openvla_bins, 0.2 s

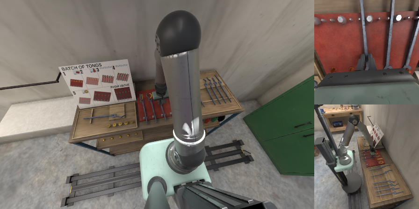R 25 -13 786, 0 53 85, -97 21 -13, 9. Base. Camera 685, 0 -53 -85

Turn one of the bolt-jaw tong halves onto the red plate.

128 128 129 128 128 128 0 128 128 128
